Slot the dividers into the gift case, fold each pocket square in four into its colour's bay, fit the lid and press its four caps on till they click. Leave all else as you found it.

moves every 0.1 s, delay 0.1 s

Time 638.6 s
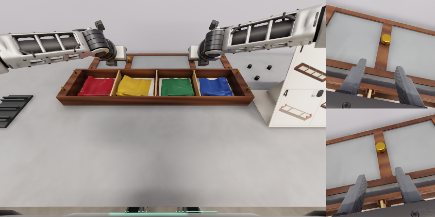C551 R538585388500567574600500500047e583518301 L450585388499567574600500501047e404533295 E500552

R502512525 L502511525
R502512525 L502510525501500500500
R502511525 L502512525501500500497
R502512525500500500497 L502512525500500500497
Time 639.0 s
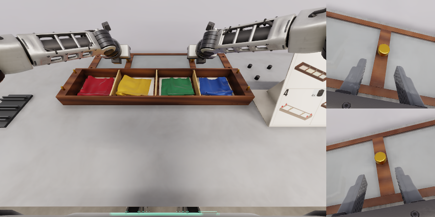C551 R539590400500567574600500500047e576525305 L451590399499567574600500501047e414536301 E500552

R502512523 L502511523
R501507514 L501507514
hold
L500499500
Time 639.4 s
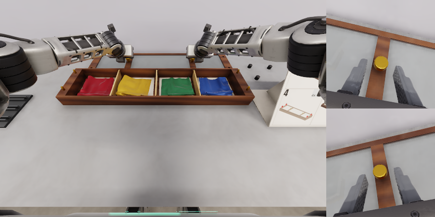C551 R540594407500567574600500500044e570531306 L452594407499567574600500501044e421539303 E500552

hold
hold
hold
R500504503 L500503504
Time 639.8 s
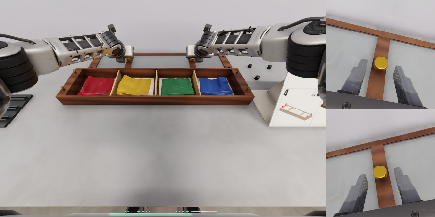C551 R539593407500567574600500500044e570531307 L452593407499567574600500501044e421539303 E500552

R500508507500500500497 L500507507501500500497
R499510508 L501510508
R500508508501500500497 L500510508500500500497
R500508508 L500508509
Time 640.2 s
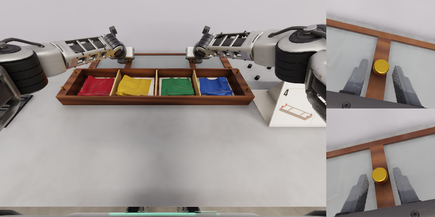C551 R539597411500567575600500500040e566536307 L452597410500567575600500500040e427542304 E500552

R500509508500500500500 L500508508
R499506505 L500505504
hold
L500500500
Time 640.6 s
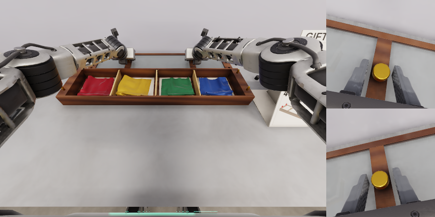C551 R539600413500567574600500501040e562540307 L452599412500567574600500500040e431544305 E500552

hold
hold
R501500500500500500486 L500500500500500500487
hold
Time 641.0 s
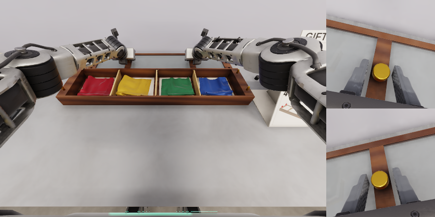C551 R539599413500567575600500501040e562540307 L452599412500567575600500500027e431544305 E500552

R500500500
L499500500
R501500500500500500487 L499500500500500500486
hold
